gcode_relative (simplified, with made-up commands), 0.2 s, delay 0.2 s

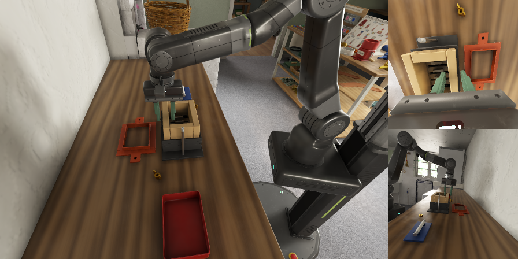R 602 132 108, 0 0 -100, 95 31 0, 36. Base. Camera 435 614 502, 11 -74 -67, -98 -17 3

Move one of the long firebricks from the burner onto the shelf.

G91 G1 X0.3 Y-0.1 Z-0.8 A0.0 B0.0 C0.0 S0.0
